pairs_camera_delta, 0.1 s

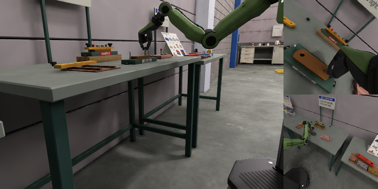R 19 -259 1076, 0 96 27, -90 -11 42, 0, tips 15 36 124, 16 56 125, 7 45 62, -10 43 56. Base. Camera 944, -2 -97 -24

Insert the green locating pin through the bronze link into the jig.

position x=+1 y=+11 z=+2 rotation rx=+0.0 ry=-0.5 rz=+0.0 thumb thumb_x=+3 thumb_y=+17 thumb_z=-6 index index_x=+3 index_y=-16 index_z=-7 middle middle_x=+0 middle_y=+0 middle_z=+0 ring ring_x=+0 ring_y=+0 ring_z=+0 | base forward=+0 left=+0 turn_left=+0.0
